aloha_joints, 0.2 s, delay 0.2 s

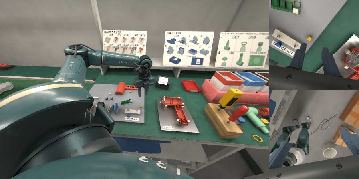R joints 5 120 30 121 -46 100 -138, 281 -307 374, 0 0 -100, 0 -100 0, 110. L joints 105 69 -111 108 -86 82 -78, 423 344 130, 0 -1 -100, 90 -43 0, 34. Torso joints 499. Base. Head 47 39. Camera 88 63 518, 53 57 -63, 73 -68 0
[1.834, 1.201, -1.939, 1.880, -1.508, 1.425, -1.356, 0.31, 0.080, 2.086, 0.523, 2.115, -0.807, 1.746, -2.404, 1.00, 0.499, 0.000, 0.000, 0.000, 0.819, 0.681]

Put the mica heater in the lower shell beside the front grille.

[1.864, 1.555, -1.917, 2.067, -1.583, 1.522, -1.218, 0.40, 0.081, 2.086, 0.523, 2.117, -0.808, 1.747, -2.404, 1.00, 0.499, 0.000, 0.000, 0.000, 0.818, 0.681]
